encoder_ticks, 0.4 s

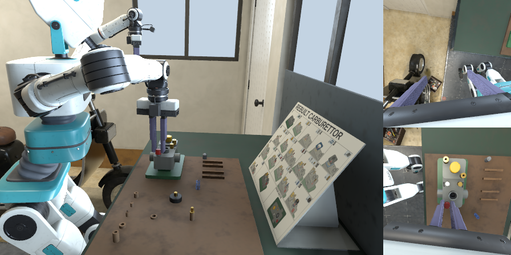R joints 117 49 -107 120 -74 84 0, 382 -193 112, 0 0 -100, 93 -38 0, 19. L joints 169 66 -136 98 -59 115 -153, 337 413 317, 0 0 -100, 0 -100 0, 128. Torso joints 298. Base. Camera 293 -1062 455, 21 93 -29, 98 -22 2
3375,2600,825,3408,1212,3007,2045,19,3975,2794,498,3157,1379,3361,302,128,298,0,0,2048

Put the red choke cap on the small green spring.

3376,2601,828,3406,1215,3007,2043,9,3975,2794,498,3158,1378,3361,302,128,298,0,0,2048
